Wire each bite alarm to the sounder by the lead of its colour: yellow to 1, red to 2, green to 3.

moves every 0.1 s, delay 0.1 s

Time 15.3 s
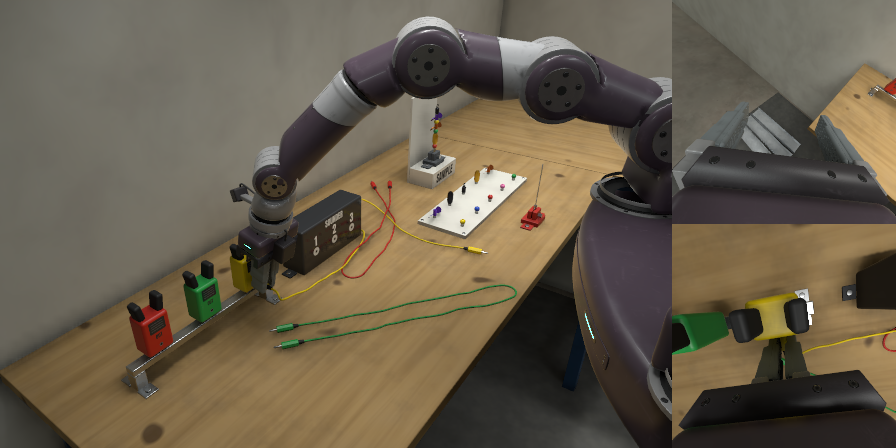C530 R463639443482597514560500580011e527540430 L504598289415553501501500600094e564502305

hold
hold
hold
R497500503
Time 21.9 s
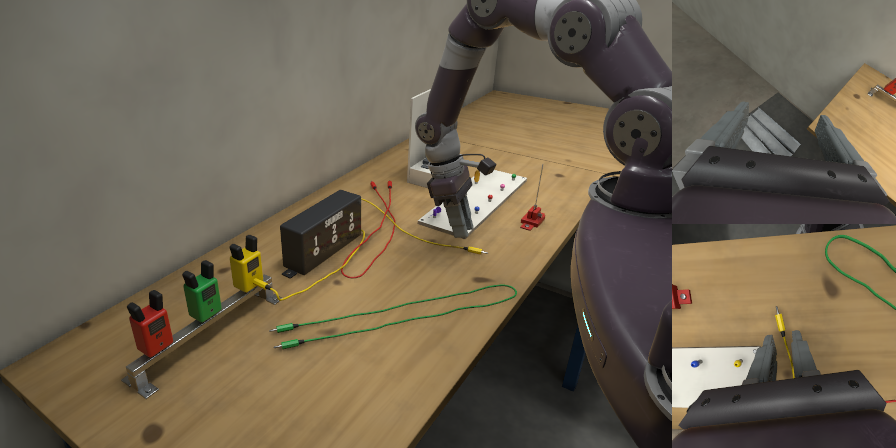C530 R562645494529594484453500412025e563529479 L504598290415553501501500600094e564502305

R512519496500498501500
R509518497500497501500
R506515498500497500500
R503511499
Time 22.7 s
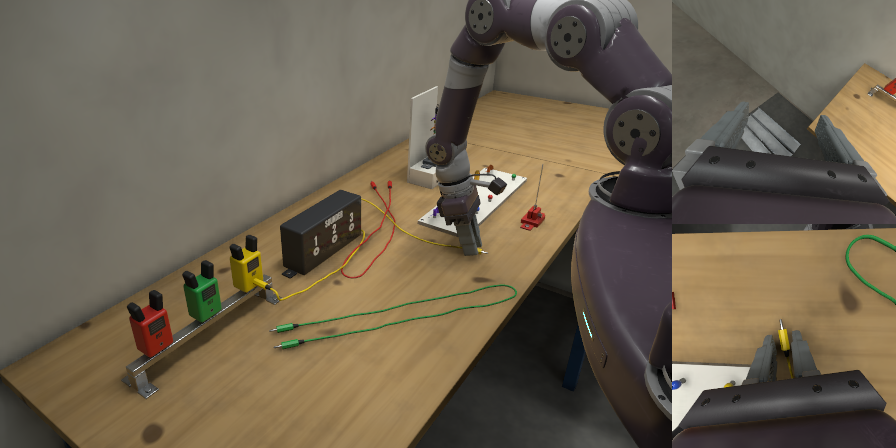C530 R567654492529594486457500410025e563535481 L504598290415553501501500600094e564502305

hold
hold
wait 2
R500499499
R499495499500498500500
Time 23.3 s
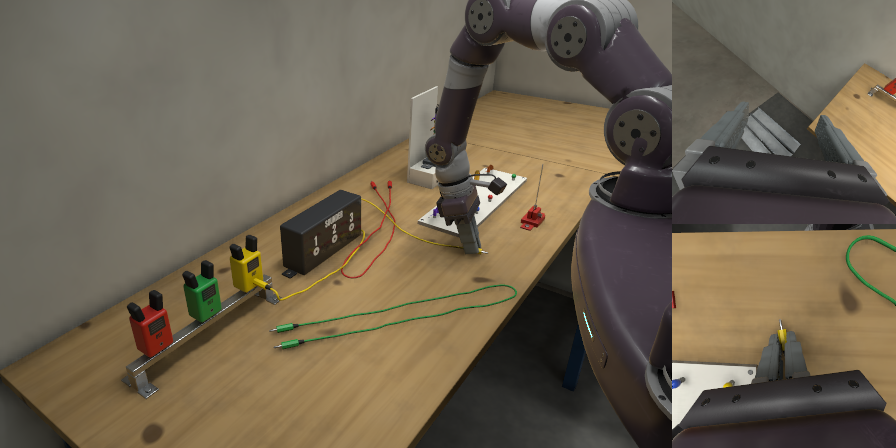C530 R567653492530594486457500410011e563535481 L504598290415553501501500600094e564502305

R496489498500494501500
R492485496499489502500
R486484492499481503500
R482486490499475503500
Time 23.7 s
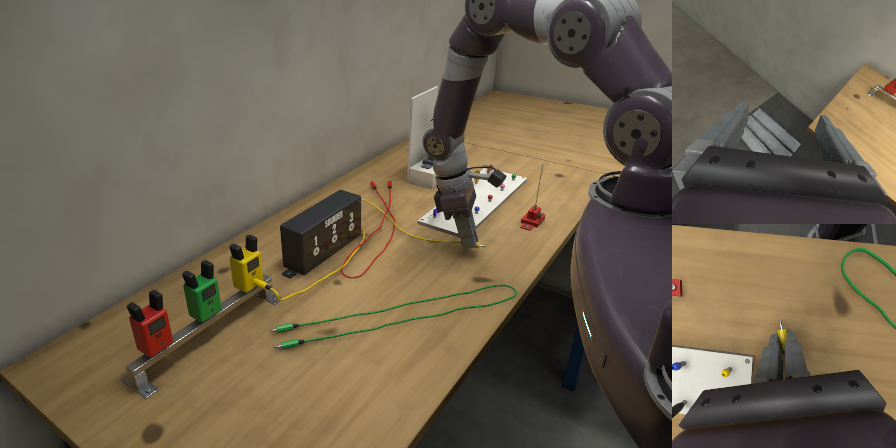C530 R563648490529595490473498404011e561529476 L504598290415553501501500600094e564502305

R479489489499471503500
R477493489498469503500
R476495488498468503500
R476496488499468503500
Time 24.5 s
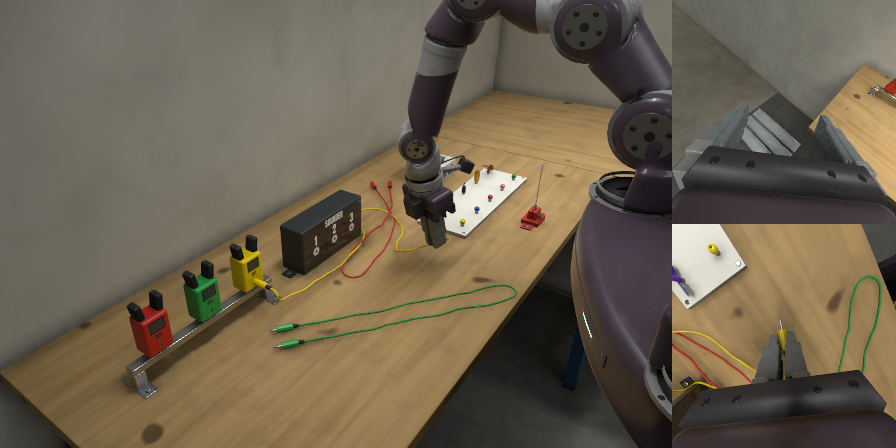C530 R543642481521597512562496421011e550522460 L504598290415553501501500600094e564502305

R475500489500468501500
R475501489500469501500
R474501489500468501500
R474501489501468500500
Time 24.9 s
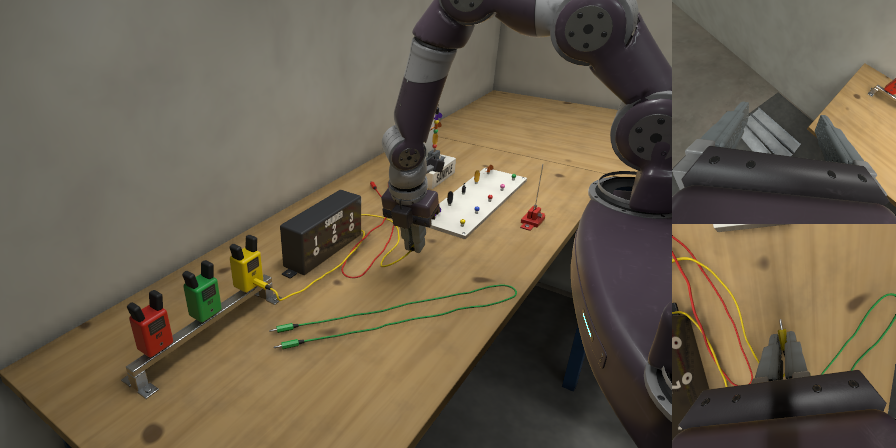C530 R531642476513597520591496459011e546522452 L504598290415553501501500600094e564502305

R473501489501468500500
R473502490502468500500
R473502491502468499500
R473503491502468499500
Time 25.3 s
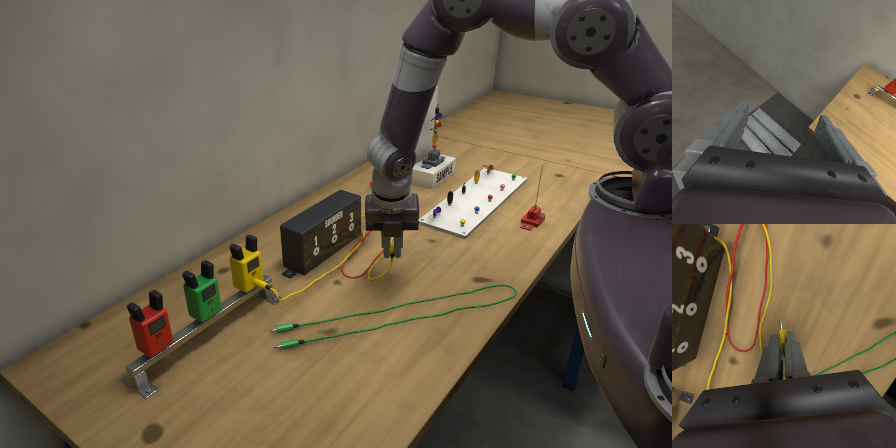C530 R520642472503596527600495505011e542523446 L504598290415553501501500600094e564502305

R472503491503468499500
R473503492503468499500
R473503493503468499500
R473504495504469499500
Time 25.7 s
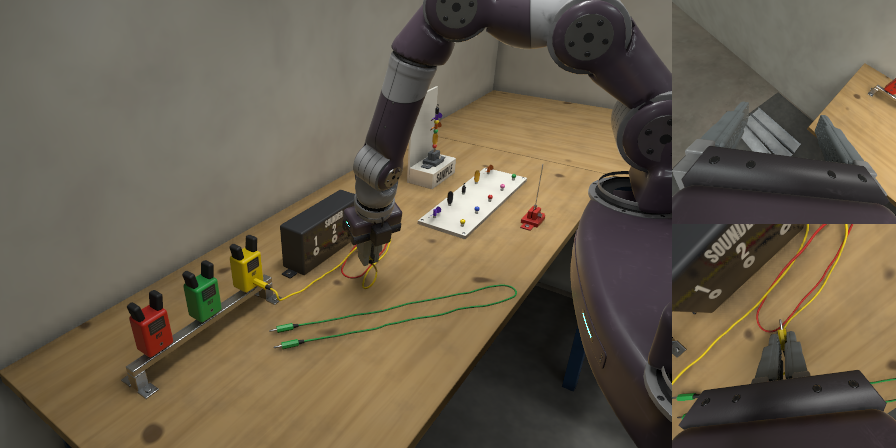C530 R508643469492595529586492550011e539526443 L504598290415553501501500600094e564502305

R477504498504472499500
R482503501504476499500
R488503502503483500500
R493502503502489500500
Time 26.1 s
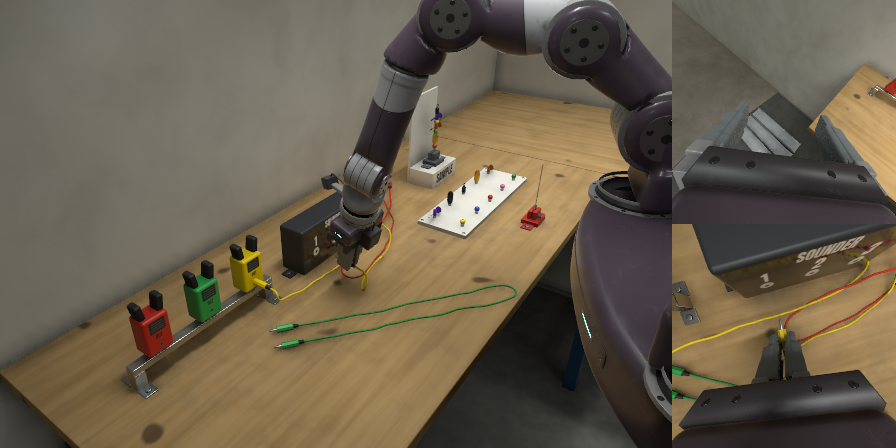C530 R499645468483594530563487576011e537529442 L504598290415553501501500600094e564502305

hold
R500501501
hold
hold
hold
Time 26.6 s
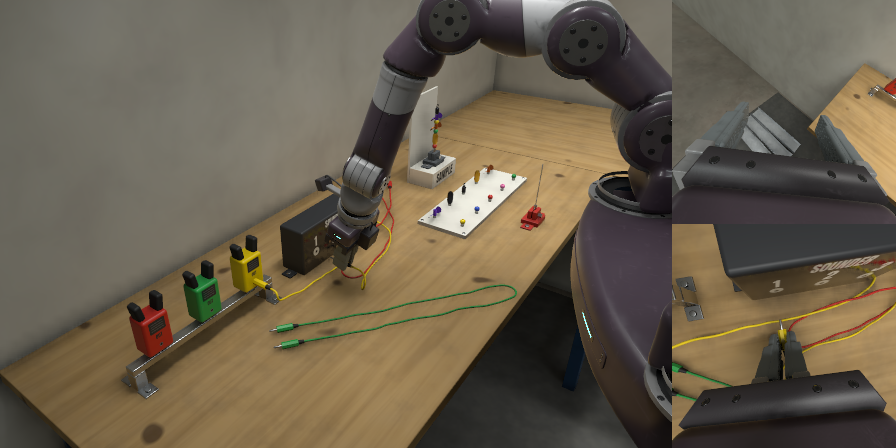C530 R498645469482594530560486579011e537529442 L504598290415553501501500600094e564502305

hold
R502501501
hold
Re498495503
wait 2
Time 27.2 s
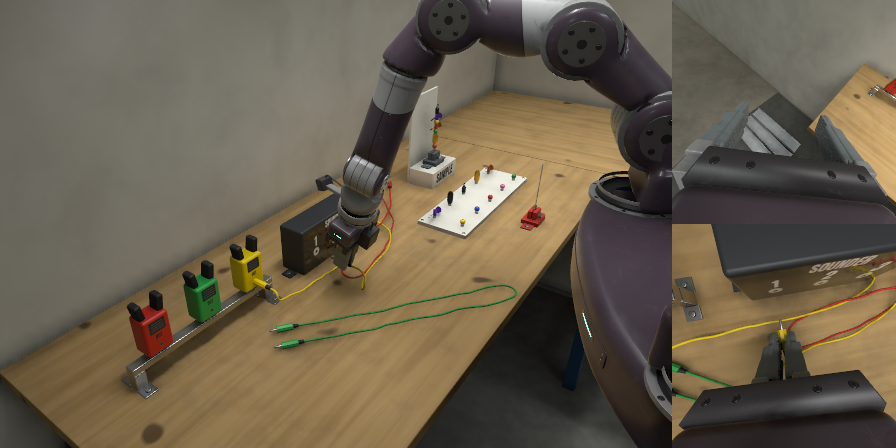C530 R499645469482594530560486579011e537529442 L504598290415553501501500600094e564502305

hold
R497501504
R493501508500499501500
R490501510
R490501509
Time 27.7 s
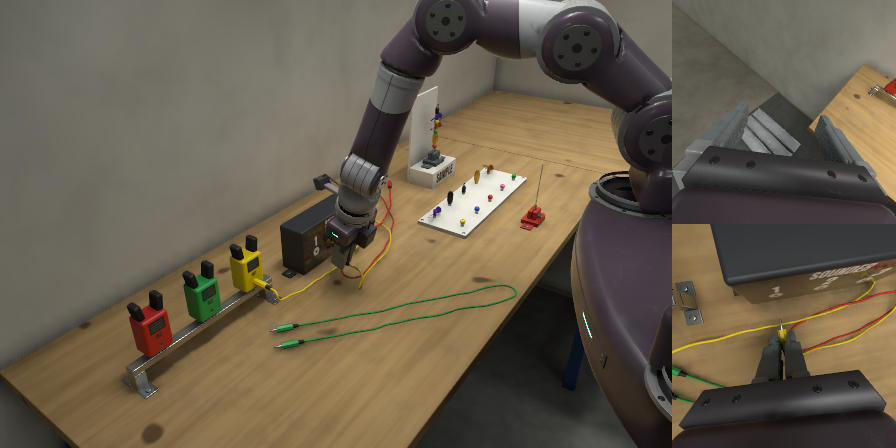C530 R496645471482594530559486579011e536530444 L504598290415553501501500600094e564502305

R491501507500500500500
R493500506
R495500505
R496500504
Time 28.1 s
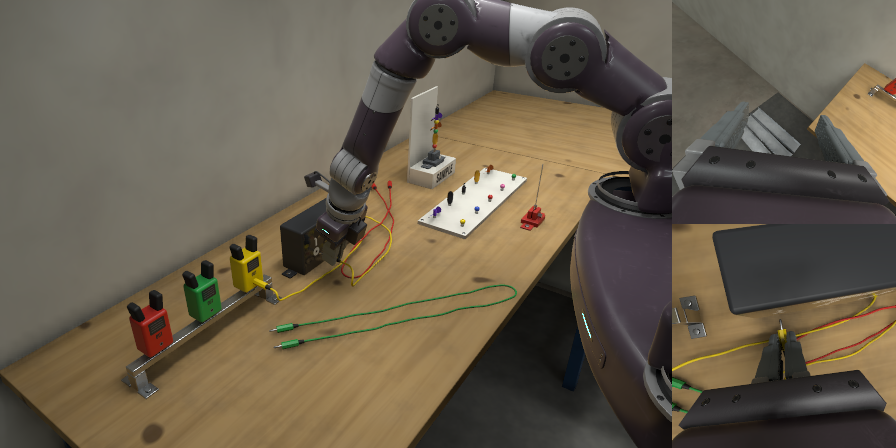C530 R492645474482594530559486579011e535531446 L504598290415553501501500600094e564502305

R497501503
R497501503
hold
hold
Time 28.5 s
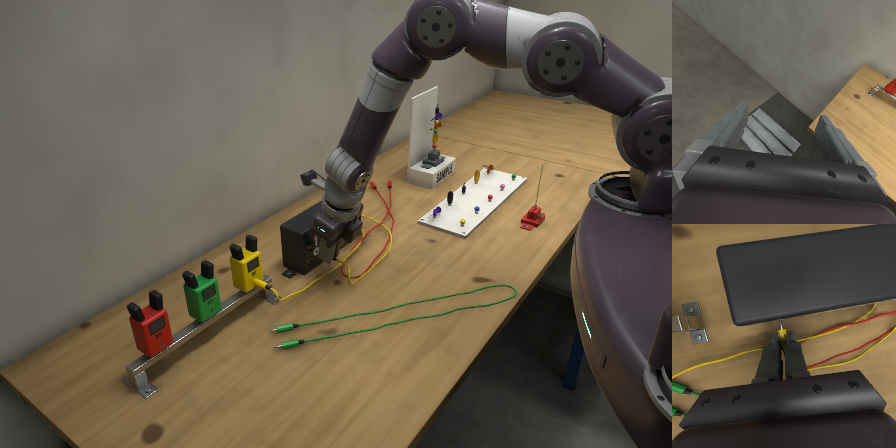C530 R491645475482594530559486579011e534532446 L504598290415553501501500600094e564502305

hold
R499501502
R497500503
R496500504
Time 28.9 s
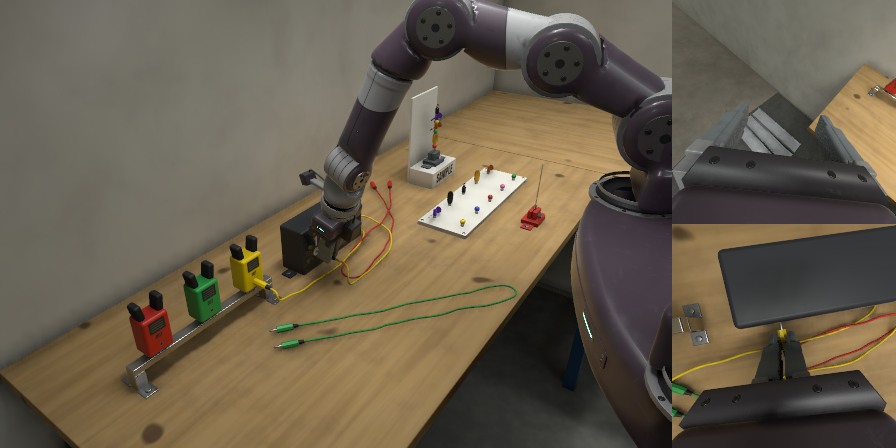C530 R491645475482594530559486579011e534532446 L504598290415553501501500600094e564502305

R494500505
R494500505
R494500505
R492500506
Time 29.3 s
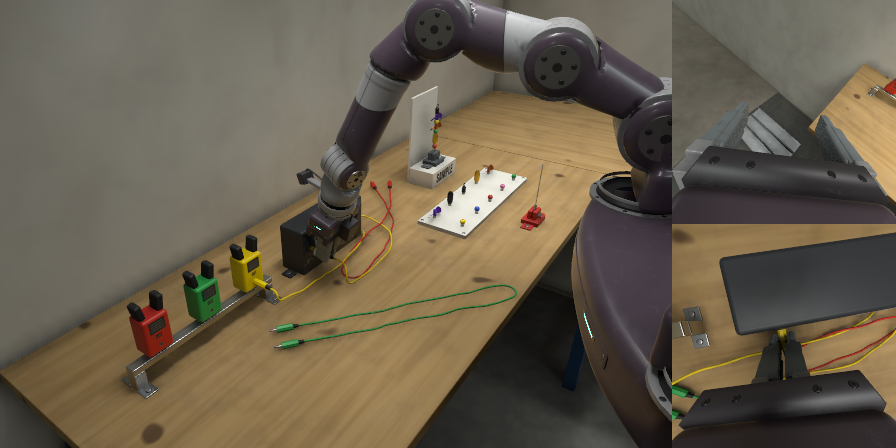C530 R490645476482594529559486579011e534533447 L504598289415553501501500600094e564502305

R491500507
R491499507
hold
hold
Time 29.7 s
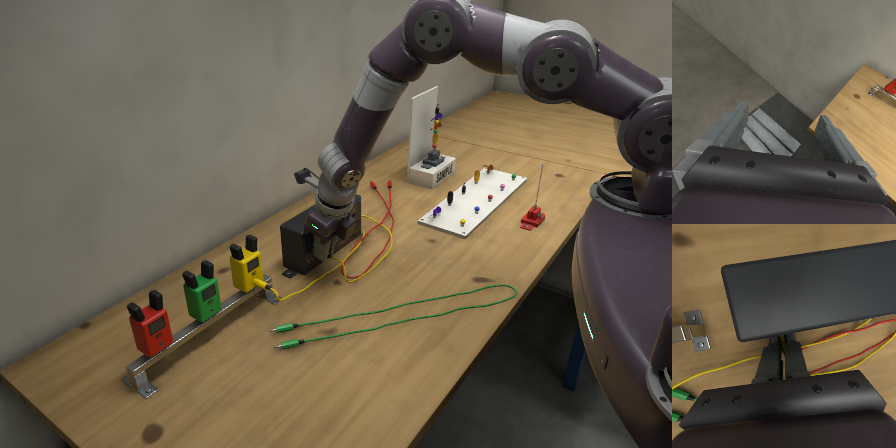C530 R489645477483594529559486579011e533533447 L504598289415553501501500600094e564502305

R497500502
R500500500
R502500499
R504500498
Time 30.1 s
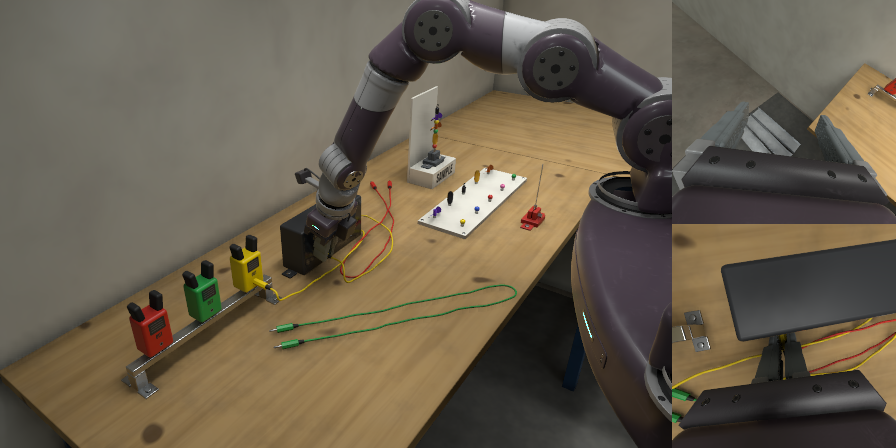C530 R489645477482594530559486579011e534533447 L504598290416553501501500600094e564502305

hold
hold
R503500499500500500513
hold
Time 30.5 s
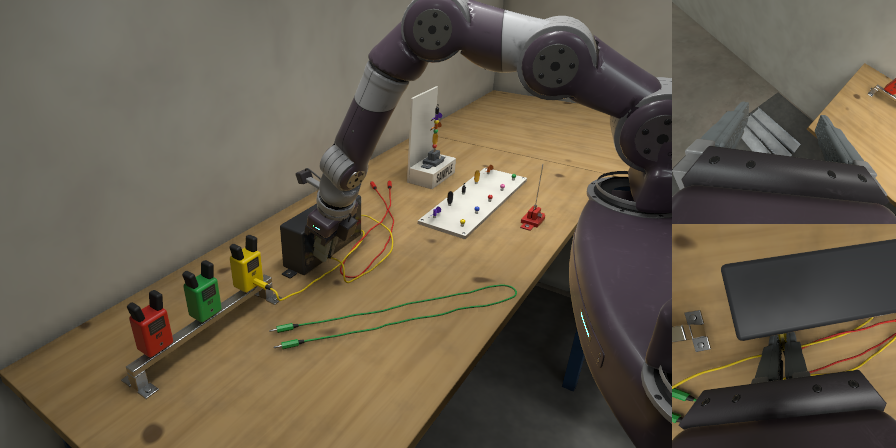C530 R489645477481594530559486579019e534532447 L504598290415553501501500600094e564502305

R502500500
hold
R500502500
hold
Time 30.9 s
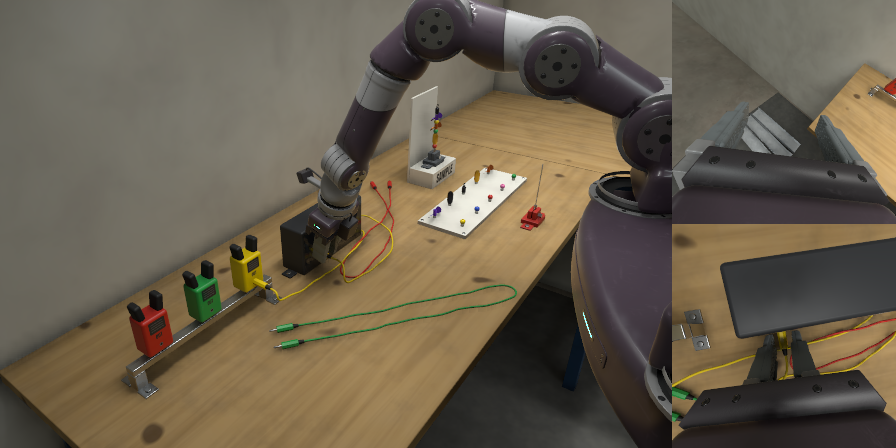C530 R489645477481594530559486579024e534533447 L504598290415553501501500600094e564502305

hold
hold
R505497497
R510493495
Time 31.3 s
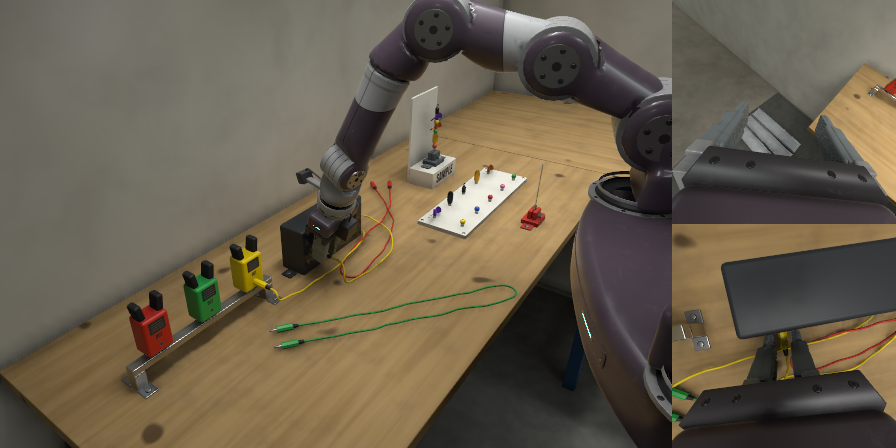C530 R489645476481594530559486579024e534532446 L504598290415553501501500600094e564502305

R519485495
R528479497500502500500
R536477509501506501500
R539479523502509502500
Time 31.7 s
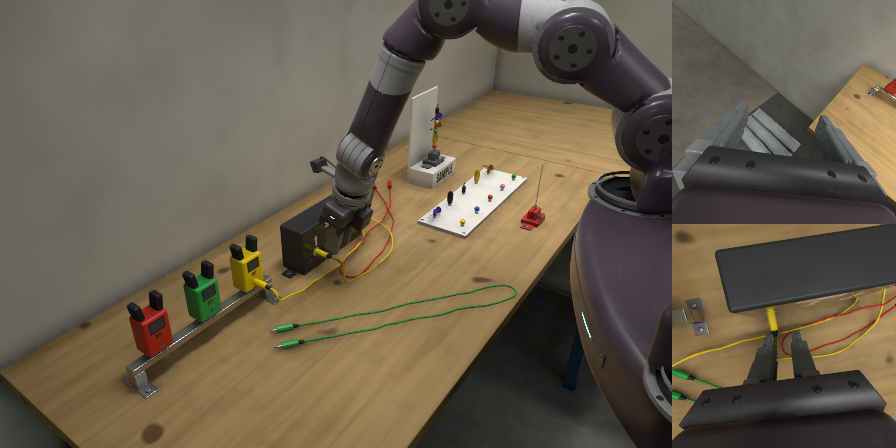C530 R499636476481593531562487577024e541522446 L504598290415553501501500600094e564502305

R538483535503511503500e525481517
R534488543503513504500e522487520
R530493548503514504500
R527496550504514503500
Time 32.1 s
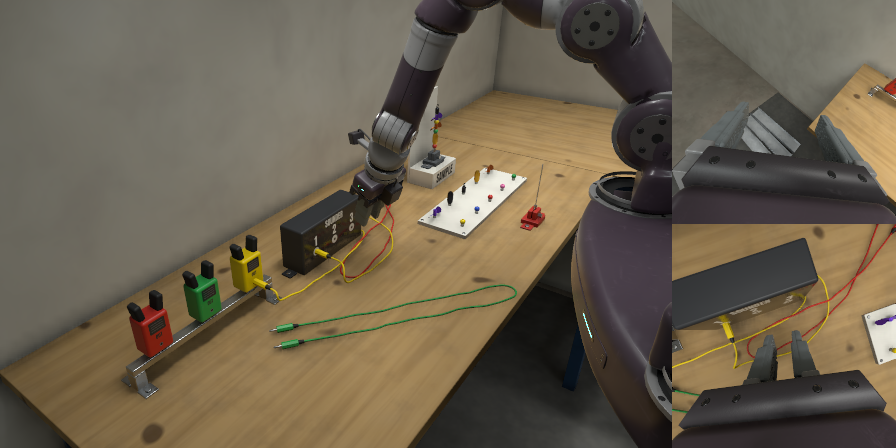C530 R513630493482591538575488565024e550517454 L504598290415553501501500600094e564502305

R524498551504514503500
R522500552504514504500
R520502553504514504500
R519503554504514503500
